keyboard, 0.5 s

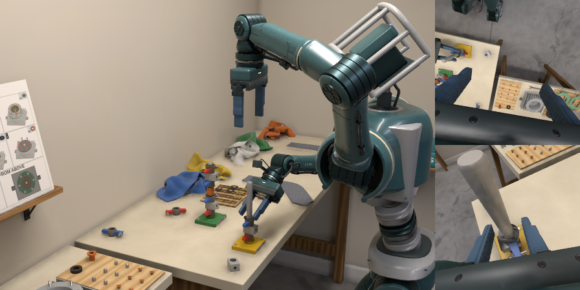R 95 673 1506, -55 57 -61, -74 0 67, 45. L 75 297 1229, 0 100 0, -46 0 -89, 110. Base. Camera 1605, 0 29 96, 100 0 0

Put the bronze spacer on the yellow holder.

R> d34 r26 w72 e4
